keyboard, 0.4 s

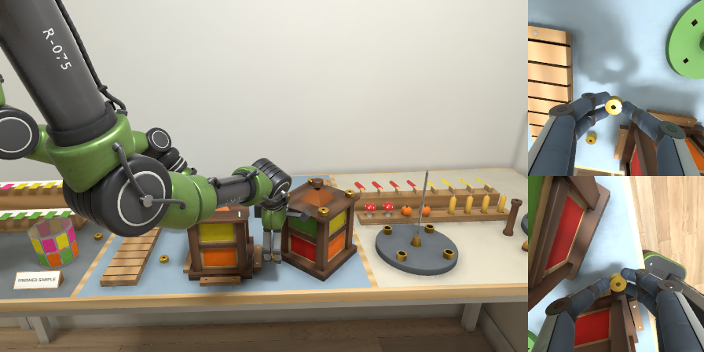R 5 554 741, -1 100 -5, -17 -5 -98, 15, tips 0 -16 143, 12 15 146, -12 17 146. L -251 557 945, -5 100 -1, 100 5 6, 14, tips 0 15 144, 12 -16 146, -12 -16 146. Base. Camera 624, -2 42 91, 100 4 0

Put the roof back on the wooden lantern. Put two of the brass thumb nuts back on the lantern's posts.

R> a18 r84 w1 q20 x14 thumb 0 7 -4 index 0 -6 -3 middle 0 -6 -3 L> d15 r83 s19 q3 x14 thumb 0 -1 -1 index 0 1 -1
